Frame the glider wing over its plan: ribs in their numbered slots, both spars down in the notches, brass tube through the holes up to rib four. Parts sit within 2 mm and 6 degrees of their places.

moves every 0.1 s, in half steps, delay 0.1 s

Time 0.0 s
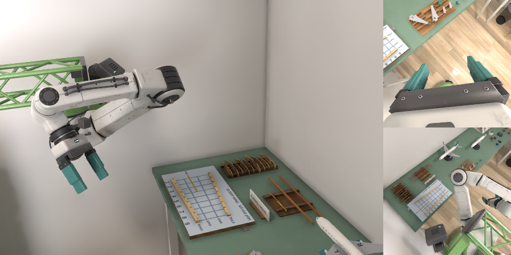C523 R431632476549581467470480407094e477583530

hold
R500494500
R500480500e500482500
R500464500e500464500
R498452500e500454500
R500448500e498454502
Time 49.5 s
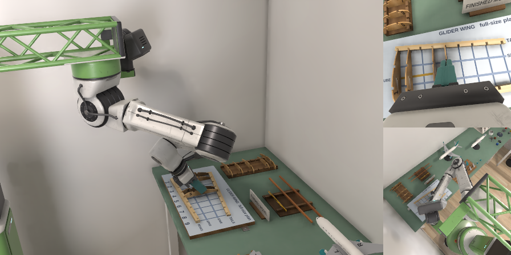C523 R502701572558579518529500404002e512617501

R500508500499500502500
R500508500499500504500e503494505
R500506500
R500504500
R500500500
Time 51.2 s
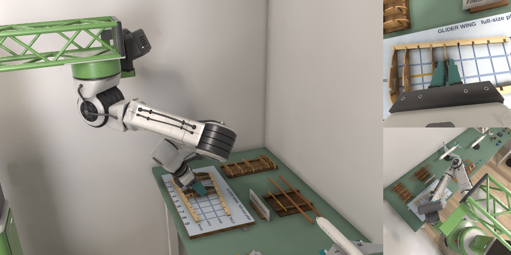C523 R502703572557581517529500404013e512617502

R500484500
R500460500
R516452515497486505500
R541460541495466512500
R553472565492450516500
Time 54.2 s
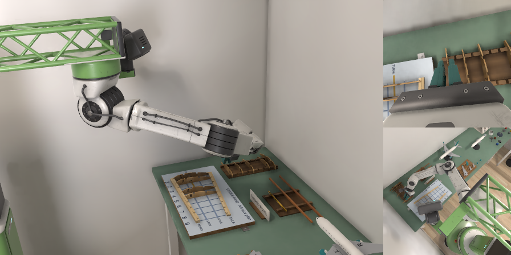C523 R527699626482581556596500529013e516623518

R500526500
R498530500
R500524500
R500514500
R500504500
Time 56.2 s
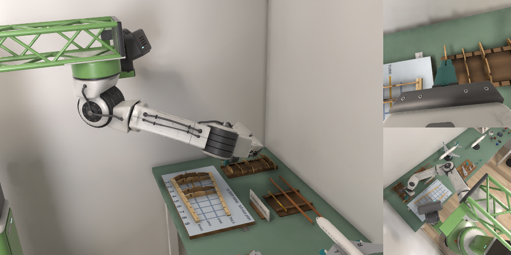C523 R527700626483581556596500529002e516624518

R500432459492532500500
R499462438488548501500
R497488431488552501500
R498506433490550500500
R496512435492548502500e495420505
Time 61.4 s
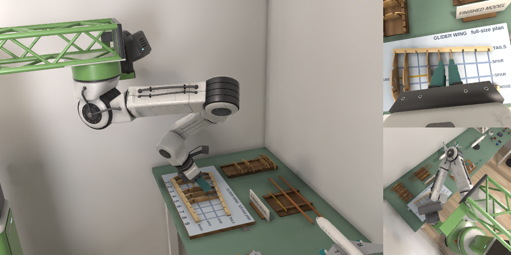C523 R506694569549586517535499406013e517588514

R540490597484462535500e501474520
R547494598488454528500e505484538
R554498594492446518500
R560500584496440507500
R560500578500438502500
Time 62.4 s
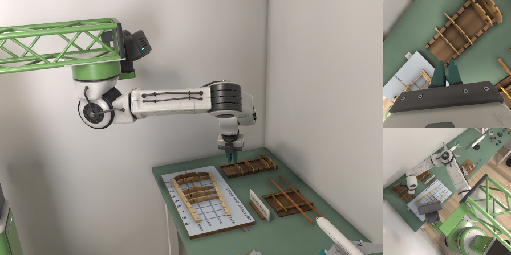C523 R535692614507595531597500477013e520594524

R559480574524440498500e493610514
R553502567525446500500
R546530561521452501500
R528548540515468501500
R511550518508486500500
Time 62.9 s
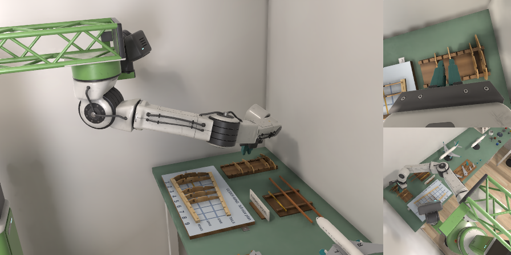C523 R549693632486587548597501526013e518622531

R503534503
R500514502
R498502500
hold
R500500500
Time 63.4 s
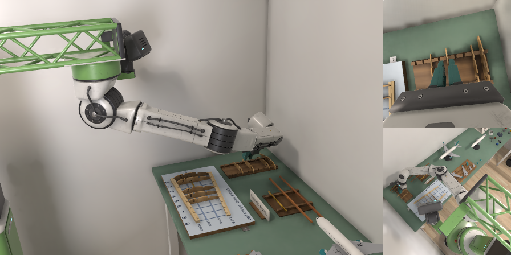C523 R550699633485586549596500529013e516629536

R500508500
R500520500
R500528500500498500500
R498528500
R498518500
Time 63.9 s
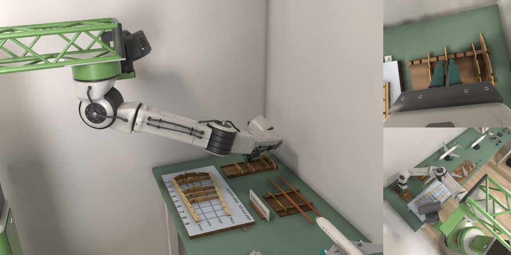C523 R550703633484586549595500530013e515631537

R500506498
hold
R500500500500500500487
R500500500
hold
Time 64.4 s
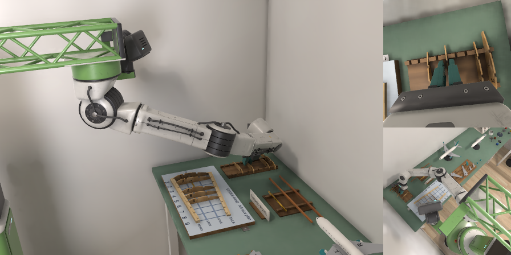C523 R550705633484586549595500530013e515632537

hold
hold
hold
hold
hold
R500474500
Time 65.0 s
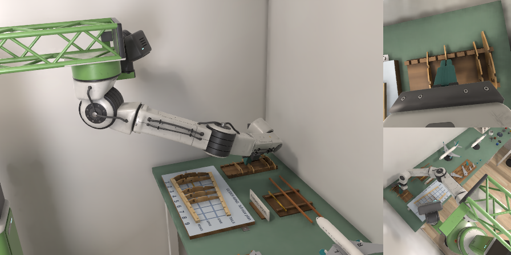C523 R550705633485586549595500530002e515632537

R498448499
R496424491500504500500
R489418480500512500500
R476436454500528500500
R460468429500544500500
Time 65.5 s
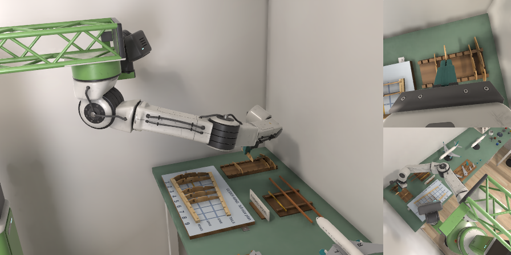C523 R548689630489586550597499523002e518624530

R452496415502550501500
R451510411500550502500
R455514408499548502500
R458510405499548502500
R460506403499546502500
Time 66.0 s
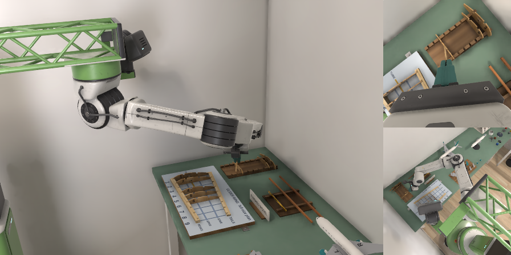C523 R536689606512586550598499478002e514609504

R460506403497546503500
R460504403497548503500
R460504403497550503500
R454502406498552500500
R449502410500556500500
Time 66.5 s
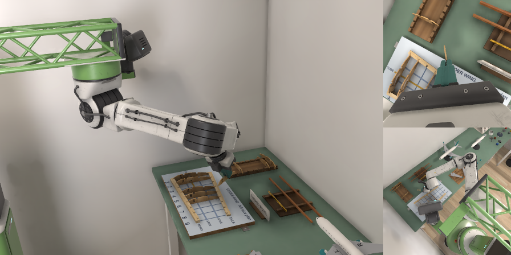C523 R525691580530587539579500439002e504604484

R444500413501560498500
R440502416501562496500
R441512426501558496500
R450524438501548496500e442568475
R471534464500530498500
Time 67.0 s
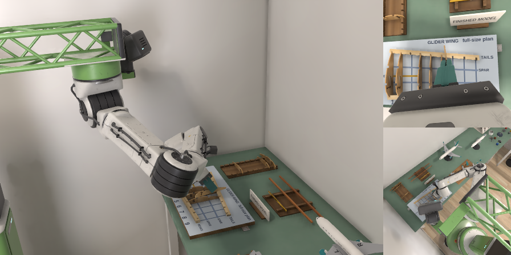C523 R509692558549585521538500407002e485621466

R489538488
R498526499
R498510500
hold
hold
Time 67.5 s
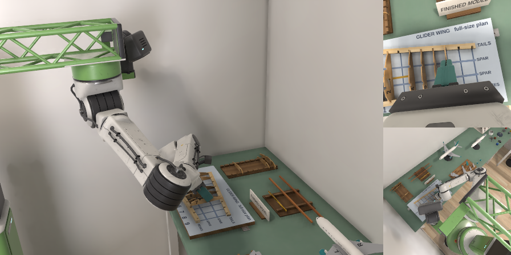C523 R507699555551584516529500404002e480629465

R500500500
R500504500
R500508500
R500510500
R500508500
R498506499
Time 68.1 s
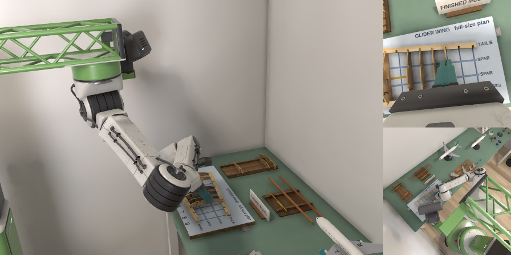C523 R507700555551584516530500404002e479630465

R498504499
R498506499
R498506500
R498508500499500502500
R498508500
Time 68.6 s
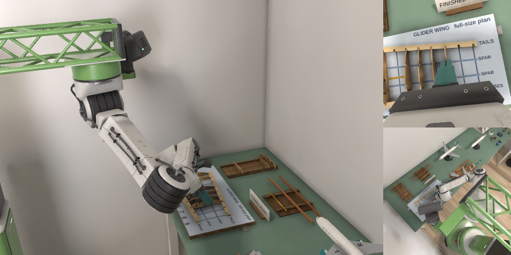C523 R507702555551584516529500404002e479631465

R500508500499500502500
R500506500499500504500
R500504500
hold
R500500500500500500500
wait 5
R500500500500500500511
hold
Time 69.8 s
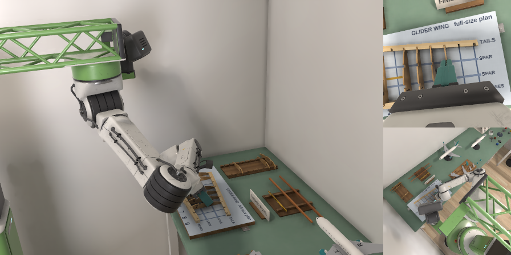C523 R507703555549586515529500404002e480631466

hold
hold
R498496500
R498478500
R502458501500498500500
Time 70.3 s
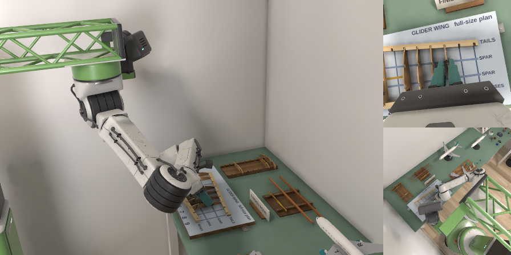C523 R506702555549586515529500404013e480631466

R520454522496486509500
R537460549492470518500
R550472568489458523500
R554484577489450521500
R554490586490446517500
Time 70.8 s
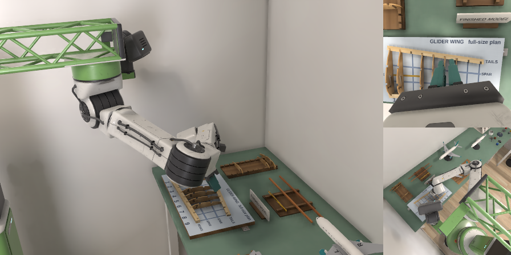C523 R515693566533592519551499414013e493618473

R547494589492444510500
R542496595497440503500
R536498596502438500500
R532498597508438498500
R531496600509438496500
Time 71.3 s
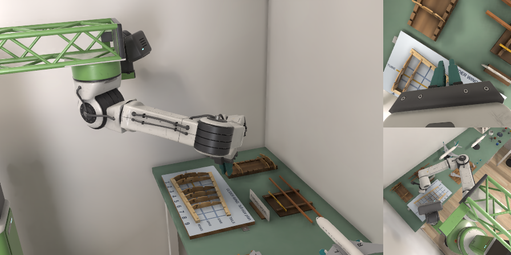C523 R527692591515595528588500453013e510610495

R531492600511440495500
R529486600516440496500
R530482596518440500500
R529486594520442499500
R525514578518454500500
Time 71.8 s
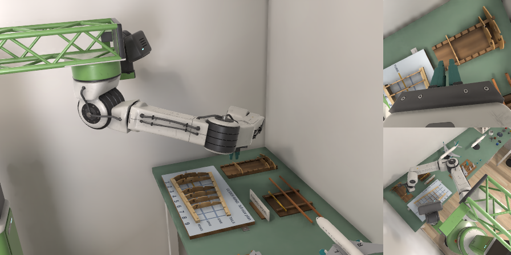C523 R535688618496590544600501507013e516617512

R518546557513466501500
R510558533509478502500
R503548512
R500528500
hold
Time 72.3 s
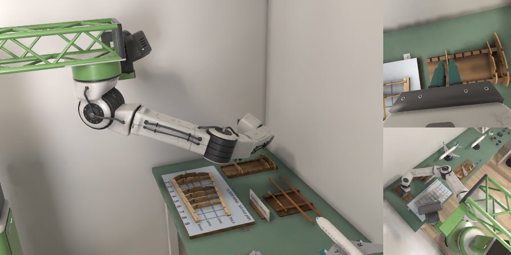C523 R538699629484585549595500530013e515631526

hold
hold
hold
R500512500
R498524500
R498530500
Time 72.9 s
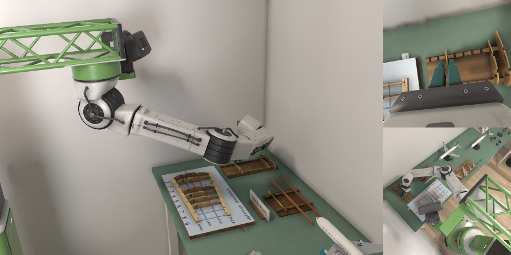C523 R539700629485586550596500529013e514633526

R498526499
R500514498
hold
hold
R498500500500500500487
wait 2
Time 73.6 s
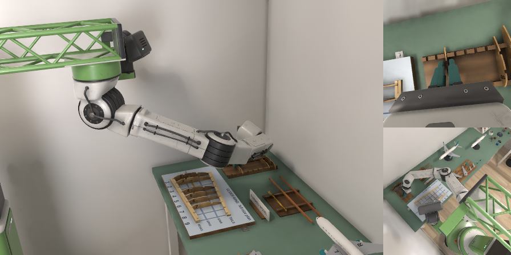C523 R538706629485586550596500529013e513636527

hold
hold
hold
hold
hold
R500472500
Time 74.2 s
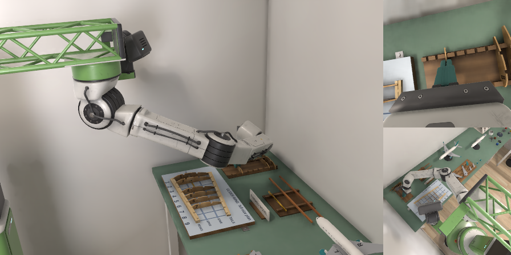C523 R538706629485586550596500529002e513636527

R500444498
R497418486500506500500
R491412473500514500500
R484434444500530500500
R475470415500542500500
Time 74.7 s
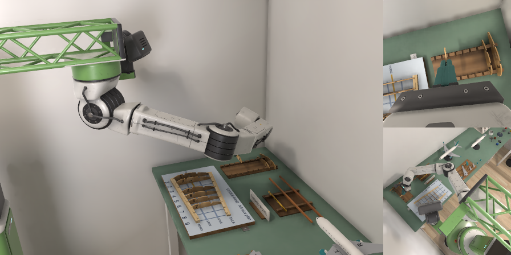C523 R537689624489586551598499522002e516626520

R475498397500548502500
R478512394500550502500
R484516393496548501500
R487512390494544501500
R493510386495542503500
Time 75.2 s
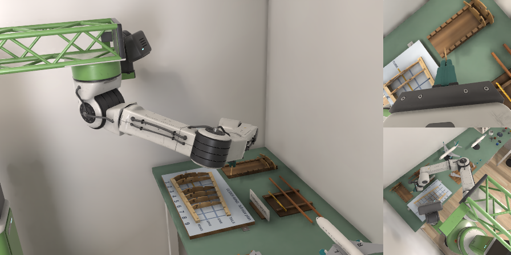C523 R531689597512586549598499478002e508617493

R495508386495542503500
R493506386493542504500
R487504388495544503500e430500424
R475504391498550500500e417510421
R464504394501554498500
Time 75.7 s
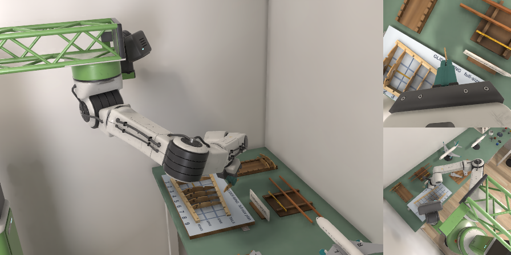C523 R529691566528588538581500441002e492614471

R451502401503560497500
R442502407505562495500
R441510418504560493500
R446520431502554491500
R467532459501532496500
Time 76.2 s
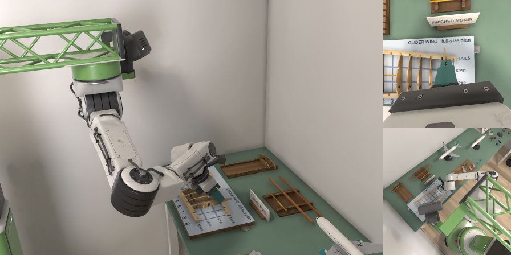C523 R515693541548585521538500408002e462624453

R488540486500512498500
R498530500
hold
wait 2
R500502500
R500504500
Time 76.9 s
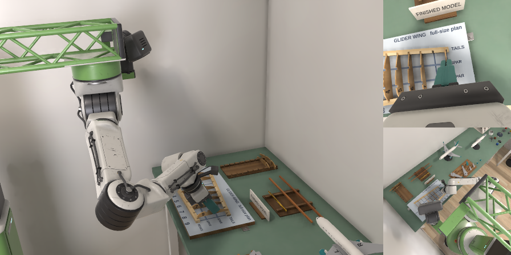C523 R512699538552584515529500404002e452633453

R500508500
R500508500
R500508498
R498506499
R496506499
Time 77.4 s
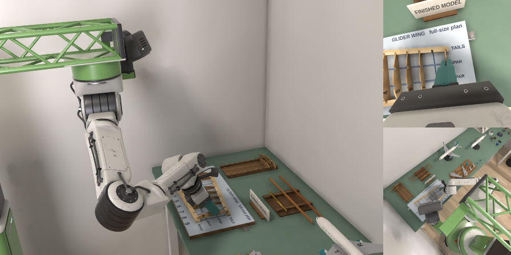C523 R512701538552584516529500404002e451634453

R498506499
R498506500500500502500
R498508500499500504500
R500508500
R500508500499500502500
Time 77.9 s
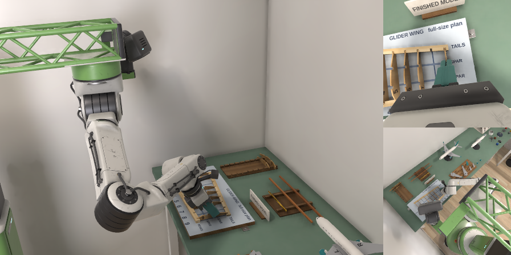C523 R511703538551585515529500404002e451634453

hold
R500500500
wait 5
R500500500500500500511
hold
hold
hold
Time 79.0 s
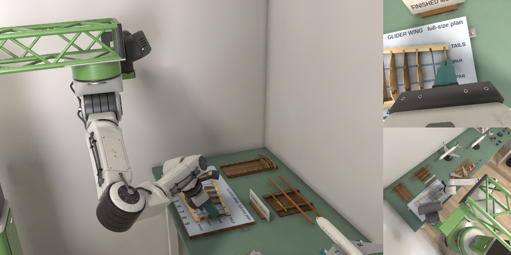C523 R511704538550585515529500404002e452635454

hold
hold
R500498498
R500480500
R500456502500498500500
R517448527500484500500
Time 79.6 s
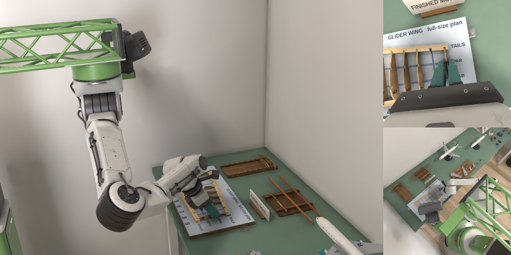C523 R511702537550585515529500404013e452634453

R537454559500462500500
R553468582500448500500
R557478591500440500500
R558484595500442500500
R559488597500446500500
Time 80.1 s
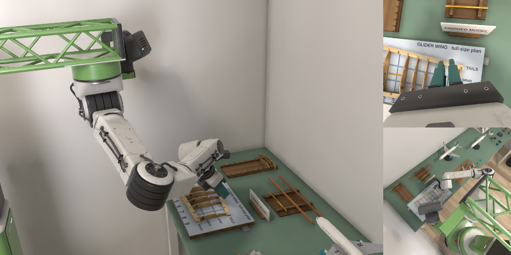C523 R521692553541586531560499420013e473621458

R555492598502452500500
R553496598502456500500
R550500597500460500500
R550504597500464500500
R548506597502468500500
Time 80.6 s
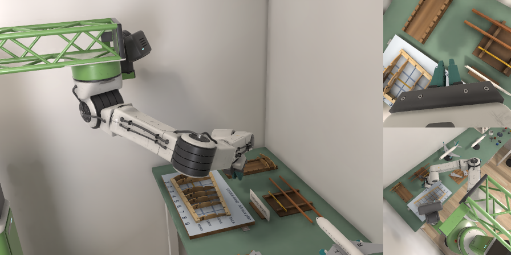C523 R536690580524586545589500454013e499613478

R548506597502470500500
R548502597500468500500
R548500597500466500500
R548498597500466498500
R550494595500464498500
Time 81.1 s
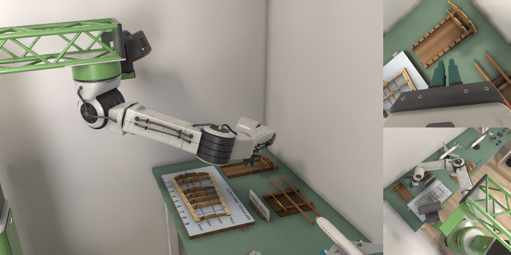C523 R550691606508586551599501483013e512620503

R551490590500460498500
R550490589500460500500
R544500578500464500500
R533518560501472498500
R528532547501478498500
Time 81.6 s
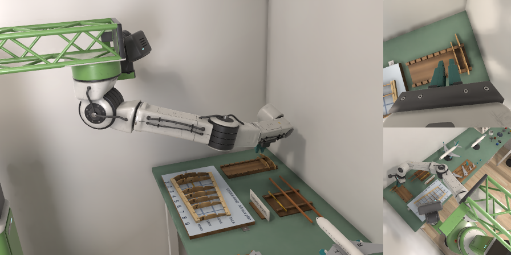C523 R563689630490586550598501518013e517625538

R520542530500484498500
R508546515
R504532501
hold
hold
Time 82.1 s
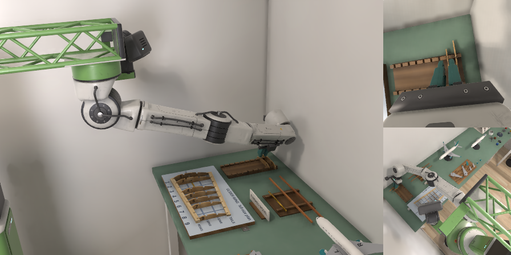C523 R567699638485586549596500530013e513631558

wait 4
R500498500
hold
hold
R500512500
R500524500
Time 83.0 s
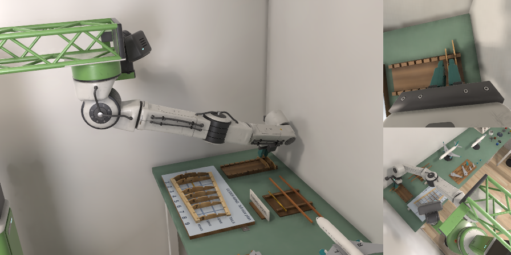C523 R567699638485586549596500529013e513631558

R498530500
R500526498
R500516500
hold
hold
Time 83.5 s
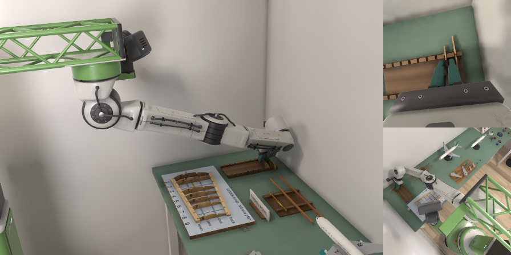C523 R567705638485586549596500529013e511634562

R498498500500498500487
hold
hold
hold
hold
hold
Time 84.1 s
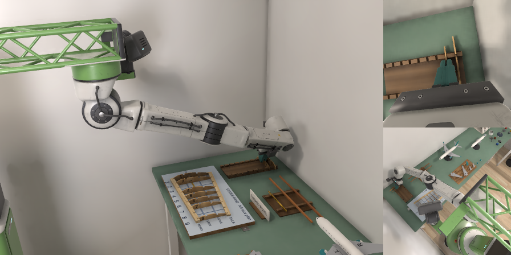C523 R567705638485586549595500530002e510634563

hold
hold
R493500498
R486498495
hold
R493500498
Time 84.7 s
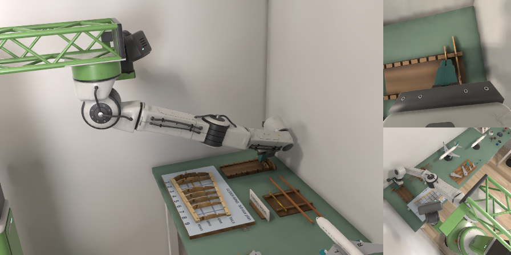C523 R565705637485586549595500530002e511634559

hold
hold
R500474500
R500446498
R495420487500506500500
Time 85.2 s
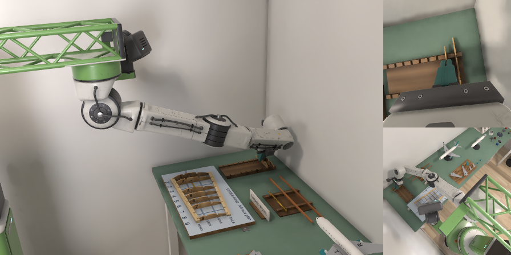C523 R565702637485586549595500530002e512633557

R485416473500514500500
R472442451502524500500
R459478434500534502500
R452500423500538502500
R447506416500540502500
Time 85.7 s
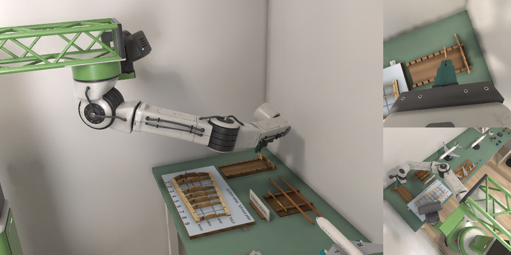C523 R558688625496586551600499509002e517624530

R443510411500540502500
R444508407500540500500
R444508407498538500500
R446506406499534502500
R446504404497532503500
